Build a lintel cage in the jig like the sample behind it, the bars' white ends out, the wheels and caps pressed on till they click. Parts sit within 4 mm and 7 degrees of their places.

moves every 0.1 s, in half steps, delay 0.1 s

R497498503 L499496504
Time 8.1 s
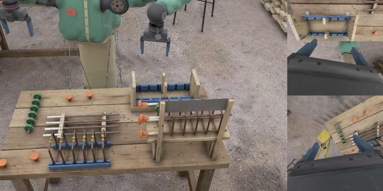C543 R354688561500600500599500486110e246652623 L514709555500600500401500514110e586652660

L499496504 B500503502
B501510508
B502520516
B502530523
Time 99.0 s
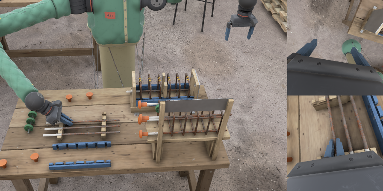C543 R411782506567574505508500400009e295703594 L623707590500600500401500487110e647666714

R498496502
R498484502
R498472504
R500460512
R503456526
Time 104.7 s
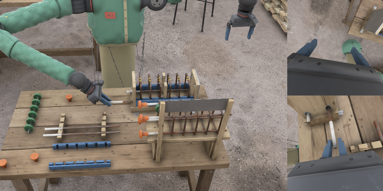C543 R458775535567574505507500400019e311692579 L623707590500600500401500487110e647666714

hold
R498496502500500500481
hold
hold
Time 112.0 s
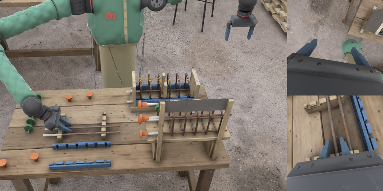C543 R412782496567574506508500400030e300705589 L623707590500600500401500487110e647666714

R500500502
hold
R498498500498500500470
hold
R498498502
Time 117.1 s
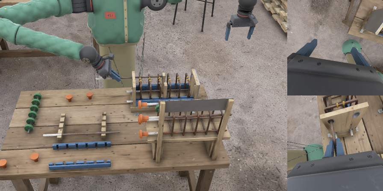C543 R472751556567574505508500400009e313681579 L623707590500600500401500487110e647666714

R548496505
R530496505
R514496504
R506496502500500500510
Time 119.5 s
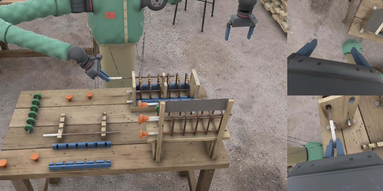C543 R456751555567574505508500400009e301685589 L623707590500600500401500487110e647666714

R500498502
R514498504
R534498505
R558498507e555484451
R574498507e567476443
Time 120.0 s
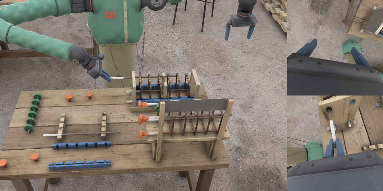C543 R459751555567574505508500400009e304684586 L623707590500600500401500487110e647666714

R574498509
R566498507
R554498507
R544498505
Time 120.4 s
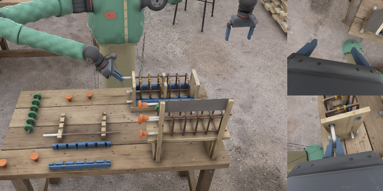C543 R475751557567574505508500400009e318679576 L623708590500600500401500487110e647666714

R528498503
R516498504
R506498502
R502498502
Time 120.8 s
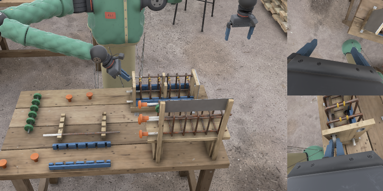C543 R483751557567574505508500400009e325678571 L623707590500600500401500487110e647665714

hold
hold
hold
R502498502500500498517
hold
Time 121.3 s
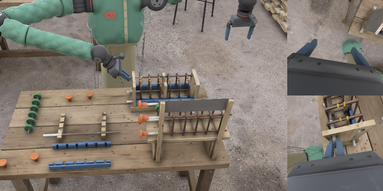C543 R483751557567574505508500400009e325678571 L623707590500600500401500487110e647666714

hold
hold
R490492502
R478482500e488498508
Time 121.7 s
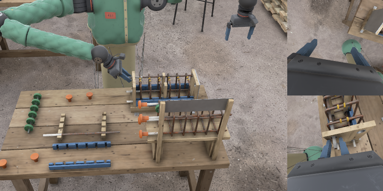C543 R484751557567574505508500400026e325678570 L623708590500600500401500487110e647666714

R462476493498500500504
R446476479
R437482463
R433494447
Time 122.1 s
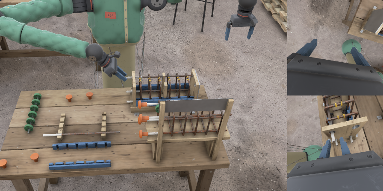C543 R476747555567574505508499400030e318678576 L623707590500600500401500487110e647665714

R431504435e462532525
R433512427e472532519
R432516423e478532514
R435518425
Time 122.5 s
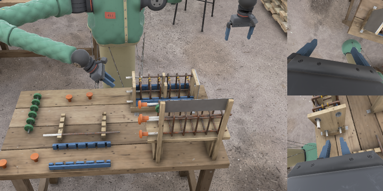C543 R461748541567574505508500400030e308685582 L623707590500600500401500487110e647666714

R432518423
R432520423
R434520423
R432522421e500524498
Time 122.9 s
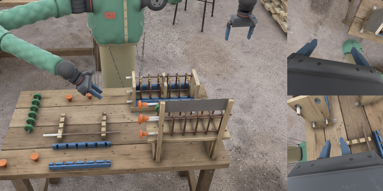C543 R447752524567574505508500400030e303691586 L623707590500600500401500487110e647666714

R436518423e502518496
R434518423e508520492
R432520423e512520488
R433524425
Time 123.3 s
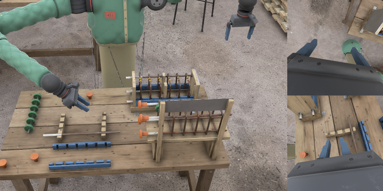C543 R433757506567574505508500400030e302696586 L623707590500600500401500487110e647666714

R435522431
R437530445
R443528457
R453528473
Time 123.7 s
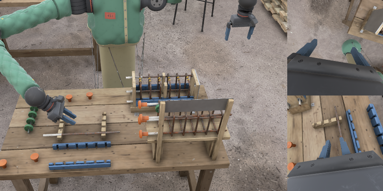C543 R419763491567574505508500400030e303701585 L623707590500600500401500487110e647666714

R462526485
R472518493
R484510496
R492504498e512500488
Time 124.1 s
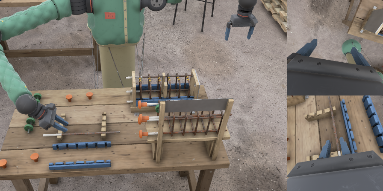C543 R410769486567574505508500400030e302704586 L623707590500600500401500487110e647666714

R496500500
hold
hold
hold
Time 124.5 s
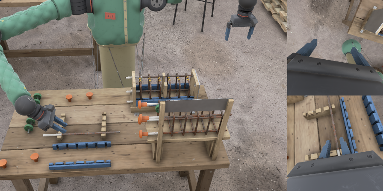C543 R409770486567574505508499400030e302704586 L623707590500600500401500487110e647666714

R500506502
R504518502
R506526502
R508530502
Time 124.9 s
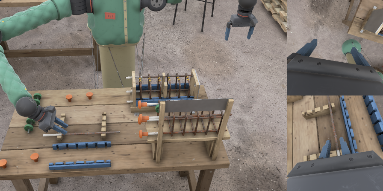C543 R410773486567574505508500400030e303704586 L623707590500600500401500487110e647666714

R508532502502500500500
R508532502
R506524502
R502516502
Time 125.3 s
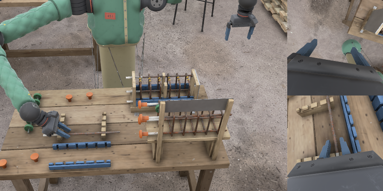C543 R412780486567574506508501400030e305708584 L623707590500600500401500487110e647666714

R500506502
R500502502
hold
R498498502500502500470
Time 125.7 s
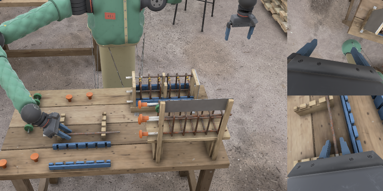C543 R413782486567574506508500400030e305709583 L623707590500600500401500487110e647666714

hold
hold
hold
hold
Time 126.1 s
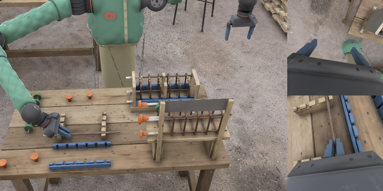C543 R413782486567574505507501400009e305709584 L623707590500600500401500487110e647666714

hold
R498490502
R498478502
R498462506e502486498
R500450514e500480498
R501444530
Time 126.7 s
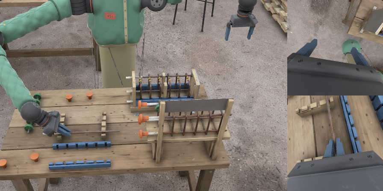C543 R413779486566575505507501400009e305707584 L623707590500600500401500487110e647666714

R501448550
R503448566
R506454578500498498500
R508456584e469484535
